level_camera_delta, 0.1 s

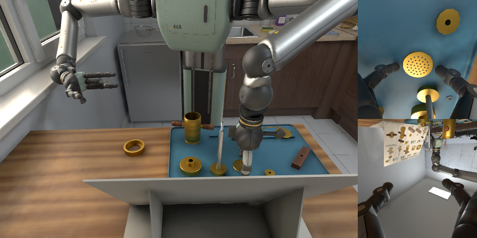R -313 339 713, 76 0 -65, 65 0 76, 86, tips 0 -53 145, 23 102 129, 0 51 146, -23 102 129. L 176 489 492, -1 100 2, -15 1 -99, 59, tips 0 40 137, 23 -103 129, 0 -37 139, -23 -103 129. Base. Camera 505, -2 55 84, 100 3 0

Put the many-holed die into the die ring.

R501500501500500500500t500499500m500500500 L500509500500500500501t500500500i500500500m500500500r500500500 B500500500
